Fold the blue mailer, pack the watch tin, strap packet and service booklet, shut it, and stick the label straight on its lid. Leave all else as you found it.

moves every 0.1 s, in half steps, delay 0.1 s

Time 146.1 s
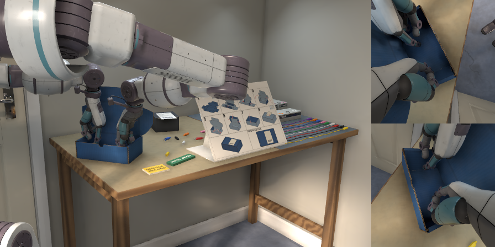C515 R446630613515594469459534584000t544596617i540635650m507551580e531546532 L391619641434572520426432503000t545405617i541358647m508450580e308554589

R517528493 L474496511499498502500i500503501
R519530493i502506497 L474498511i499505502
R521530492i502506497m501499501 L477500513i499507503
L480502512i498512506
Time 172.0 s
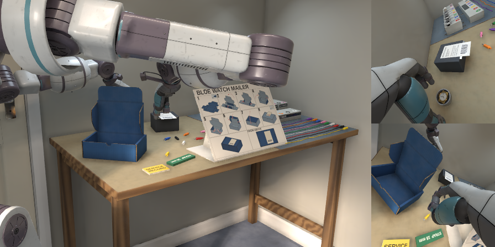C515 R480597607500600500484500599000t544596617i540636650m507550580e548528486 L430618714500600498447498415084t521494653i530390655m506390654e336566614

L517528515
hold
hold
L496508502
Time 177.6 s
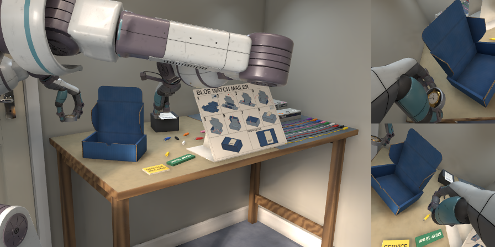C515 R480597607500600500484500599000t544596617i540636650m507550580e548528486 L382603638500600501441501419048t522478653i530408655m505411654e258573582

L545510432503538501500
L559510443504540500500
L564512456504538498500
L572514470504538500500
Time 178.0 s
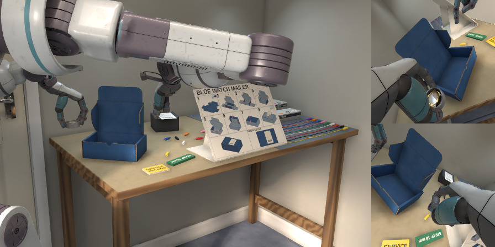C515 R480598607500600500484500599000t544596617i540636650m507550580e548528486 L394606624500600505420503441048t522478653i530408655m505411654e262576584

L578512485507538501500
L584512500509538501500
L583514513509538501500
L583514524509536501500
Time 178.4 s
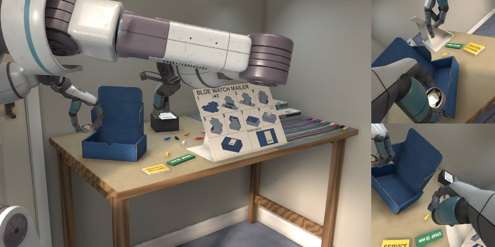C515 R480598607500600500484500599000t544596617i540636650m507550580e548528486 L409608623501599511407505463048t522478653i530408655m505411654e276578592

L585514534507534501500
L588512546507532501500
L585510554507530501500
L552506537504518500500
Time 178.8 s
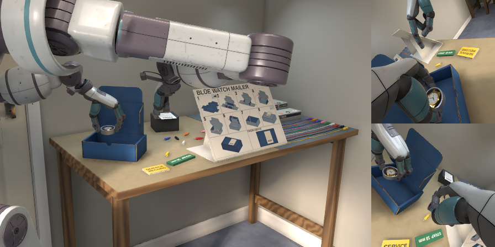C515 R480598607500600500484500599000t544596617i540636650m507550580e548528486 L428611631502599516401504488048t522478653i530408655m505411654e294577601

L516502513502506499500t500483497i499511498m501507498
Le497494503
hold
hold
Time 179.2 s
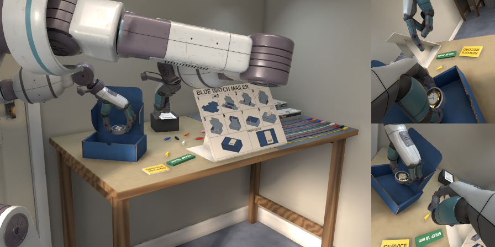C515 R480598607500600500484500599000t544596617i540636650m507550580e548528486 L432612635503598517400504493048t521478653i530408655m506410654e295575603

hold
L503500501
L503498501
L503498501
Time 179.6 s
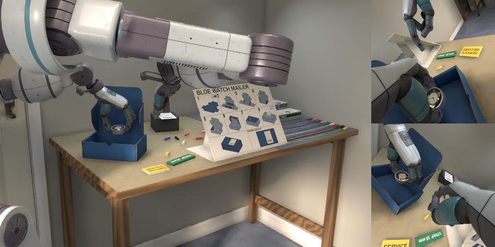C515 R480598607500600500484500599000t544596617i540636650m507550580e548528486 L433612635503598517400504493048t521478653i530408655m506410654e296576603

L503498501
hold
hold
L503542512
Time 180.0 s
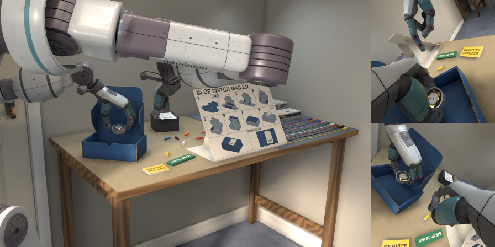C515 R480598607500600500484500599000t544596617i540636650m507550580e548528486 L433611635503598517400504493048t521478653i530408655m506410654e296576603

L503582523
L501600517
L499588507
L498566501
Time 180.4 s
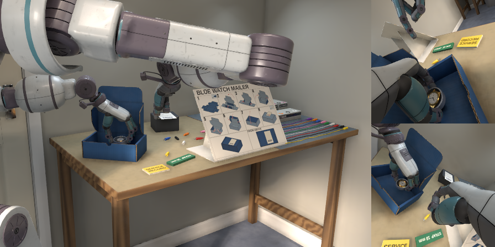C515 R480598607500600500484500599000t544596617i540636650m507550580e548528486 L433630638503599517400504493048t521478653i530408655m506410654e297582599

L499542498
L501518497
hold
hold
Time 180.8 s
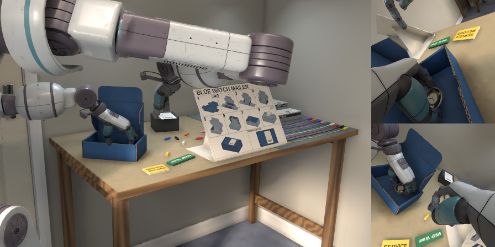C515 R480597607500600500484500599000t544596617i540636650m507550580e548528486 L433635638503598517400504493048t520478653i530408654m506410654e297584597

hold
Lt502487499i499508499m501506499
Lt501496500i500503500m500502500
Lt500501500i500499500m500500499
Lm500500499
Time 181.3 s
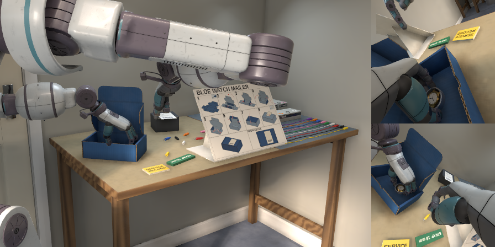C515 R480598607500600500484500599000t544596617i540636650m507550580e548528486 L434635638503598517400504493049t520478653i530408655m506409655e298584597

L498506501t500501500i500499500m500499500
Lt501501500m500499500
Lt501504500i500497500m500497500
Lt501508500i500493500m500491500
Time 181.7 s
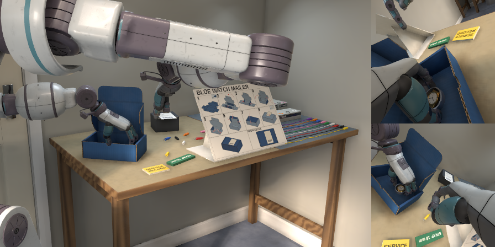C515 R480598607500600500484500599000t544596617i540636650m507550580e548528486 L434635638503598517400504493052t519479653i530406655m506407655e298584597

Lt502513500i500489499m500487499
Lt502516500i500491500m500490500
Lt503515500i500496500
Lt503512500
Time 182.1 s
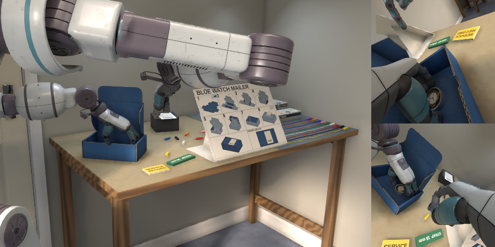C515 R480598607500600500484500599000t544596617i540636650m507550580e548528486 L434635638503598517400504493076t520491653i530394654m506395655e298584597

hold
Lt503504500
Lt502502500
L497500499t502501500
L497490499t502500501
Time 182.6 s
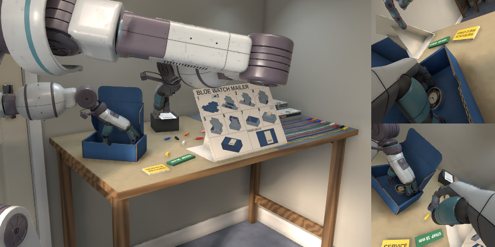C515 R480598607500600500484500599000t544596617i540636650m507550580e548528486 L433635638502598517400504493081t523496653i530395655m506394655e298583598

L500454500t501498501
L500414500t499494500
L499396492t498494500
L491404482e488462524
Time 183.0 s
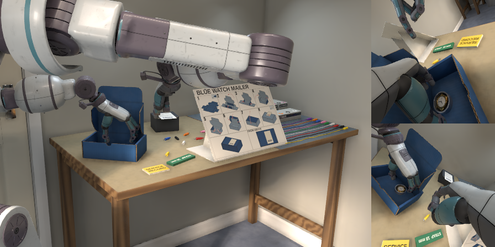C515 R480597607500600500484500599000t544596617i540636650m507550580e548528486 L433619637503598518400505493077t522491653i530395655m506394655e297579601

L464430470
L434452460t500499500
L414474453
L406484456498498501500
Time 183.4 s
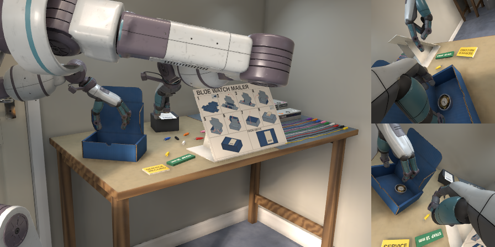C515 R480598607500600500484500599000t544596617i540636650m507550580e548528486 L421607629503598518400505493075t521490653i530395655m506394655e284574600

L410490466496494502500
L419490477496486500500
L428490488494476500500
L434490497491468499500
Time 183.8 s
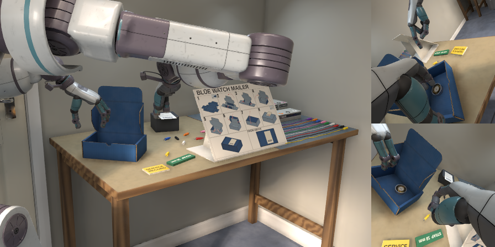C515 R480598607500600500484500599000t544596617i540636650m507550580e548528486 L404605624502599516402505483074t521489653i530395655m506394655e267570592

L439488504489466500500
L440488505491466499500
L440486505491466499500
L440486505491466499500
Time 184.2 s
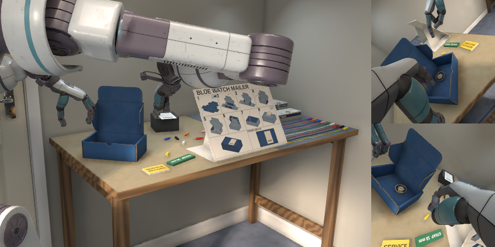C515 R480598607500600500484500599000t544596617i540636650m507550580e548528486 L390602624500600509409504458074t521489653i530395655m506394655e256568585

L440486507491466499500
L438486506491464499500e457474474
L438486506491464499500e458470476
L444488506494468500500
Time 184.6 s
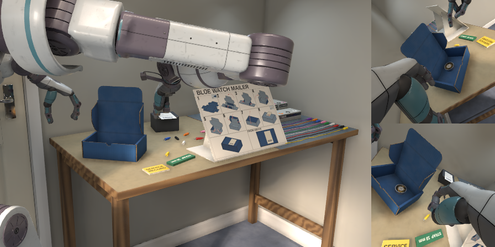C515 R480598607500600500484500599000t544596617i540636650m507550580e548528486 L377599625500600502424501435074t521489653i530395655m506394655e246563579

L467492503496482500500
L487496501498494501500
hold
hold
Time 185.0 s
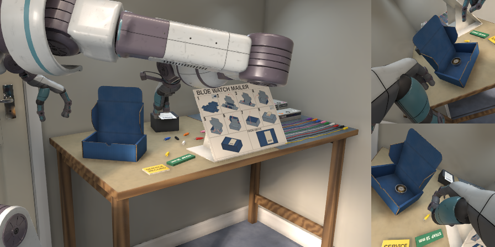C515 R480598607500600500484500599000t544596617i540636650m507550580e548528486 L372598625500600500430500429074t521489653i530395655m506394655e243561577

hold
hold
hold
L497500499
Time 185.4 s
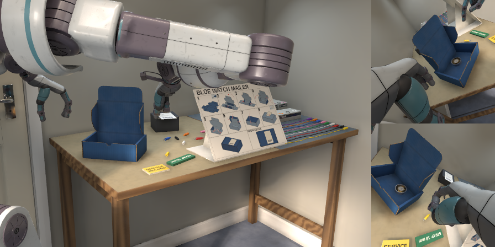C515 R480598607500600500484500599000t544596617i540636650m507550580e548528486 L372598625500600500430500429074t521489653i530395655m506394655e244561577

hold
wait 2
Rt500497503i500501499
Rt500475524i498508495m500503517
Rt495427539i494512491m499526547
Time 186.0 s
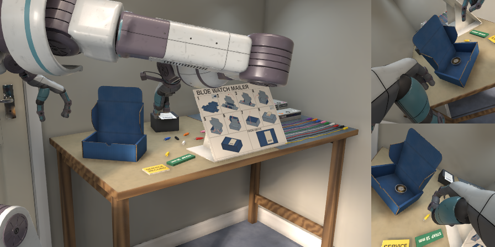C515 R480598607500600500484500599000t544594620i540637649m507550581e548528486 L372598625500600500430500429074t521489653i530395655m506394655e243560577

Rt482382519i492520485m499572557
Rt478389490i492512489m498600533
Rt485433479i496511490
Rt494471482m500539492
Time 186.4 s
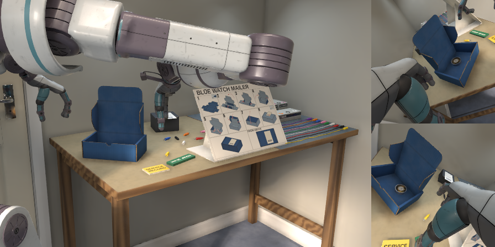C515 R480598607500600500484500599119t525472644i531655635m506633641e548528486 L372598625500600500430500429074t521489653i530395655m506394655e243560577

Rt499490491m500517493
Rt500494495m500509496
R500502500500502500500t499500499i500499501m500502500
R507510501500516500500t498511508i500495505m500495505
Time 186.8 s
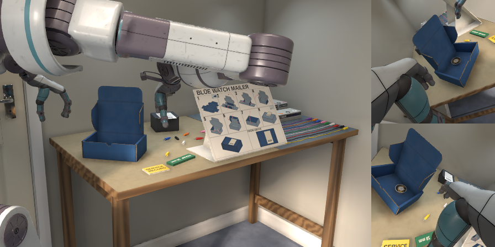C515 R480598607500600500484500599119t523455632i530660631m506660632e548528486 L372598625500600500430500429074t521489653i530395655m506394655e243560577

R513522501500536500500t498512509i500492508m500491508
R516528502500546500500t499511507i500490509m500489509
R518530501499548498500t500510506i500489509m500489509
R519530503501550497500t500508505i500494505m500495504
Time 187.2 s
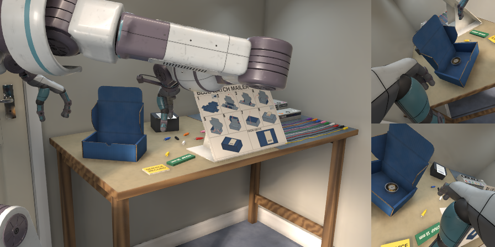C515 R483603607499600499515501599119t521469642i530649641m506647643e547533488 L372598625500600500430500429074t521489653i530395655m506394655e243560577

R516532502501550497500i500494504m500496503
R516530502499548498500t500499501i500499500m500499500
R515530505499548498500t500493495i500497501m500498501e488532535
R518536508499544498500t500492495i500498502m500499502
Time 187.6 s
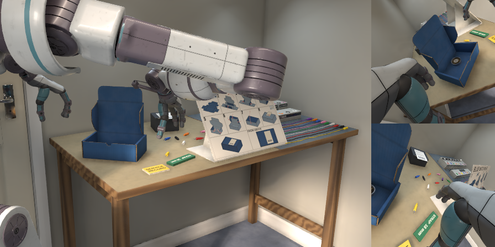C515 R487609608499600500546501589119t521474645i530644644m506644645e545540494 L372598625500600500430500429074t521489653i530395655m506394655e243560577

R521546509499538498500t500499498i500497503m500498502
R524570516499524498500t500504503
R528584527t500504502i500500499m500499500
R520566522t500500499i500499500
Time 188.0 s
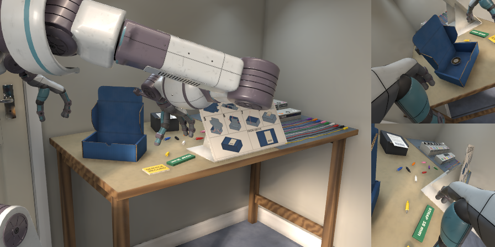C515 R492623612500600500565501576119t522473644i530641646m506642647e542548498 L372598625500600500430500429074t521489653i530395655m506394655e243560577

R508526510t500502501i499500500
Rt500502501i500499501m500499500
Rt500506503i500497502m500498501
Rt500499499i501500500m500500501
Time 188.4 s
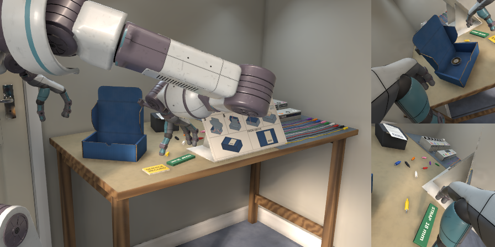C515 R493626613500600500565500576119t522474645i530641647m506642647e541549499 L372598625500600500430500429074t521489653i530395655m506394655e243560577

Rt500499499i500501499m500501500
R503502501t500499500i500502499
Rt502500501
Rt500500501
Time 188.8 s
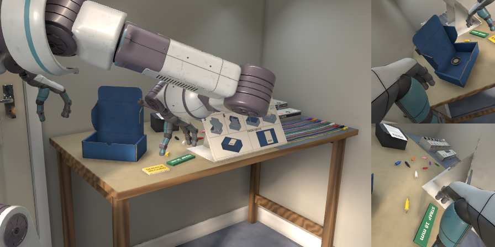C515 R493627613500600500565500576119t522474645i530641646m506642647e541549499 L372598625500600500430500429074t521489653i530395655m506394655e243560577

hold
Rt499500500
hold
R507512506500502500500t500503501i500497502m500498502
R519538520500504500500t500504501i500498501m500499500e493512516
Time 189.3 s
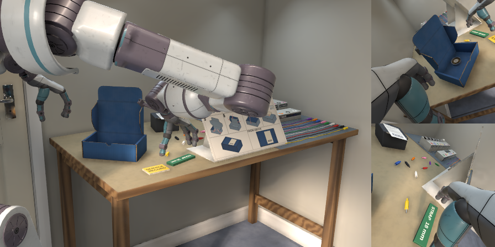C515 R494627613500600500565500576119t522475646i530641647m506642648e541550499 L372598625500600500430500429074t521489653i530395655m506394655e243560577

R526556526500506500500t500501500i500499500m500499500
R518550518t499500500i500499500m500499500
R505534507t500503501i500497501m500498501
R500514500t500505502i500496502m500497501
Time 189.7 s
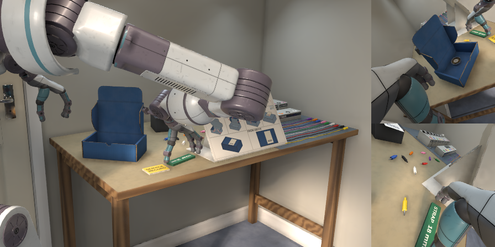C515 R498637617500600499567501574119t521477646i530639647m506640648e539553502 L372598626500600500430500429074t521489653i530395655m506394655e243560577

Rm500498501
Rt500503501
hold
Rt500497500i500502500m500499501
